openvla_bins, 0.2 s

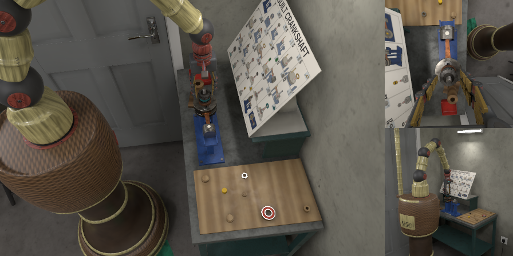R 47 -145 1131, 6 57 82, -99 12 -1, 62. Base. Camera 1096, -7 -57 -82

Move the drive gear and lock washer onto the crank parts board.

128 129 127 128 128 128 119 128 128 128
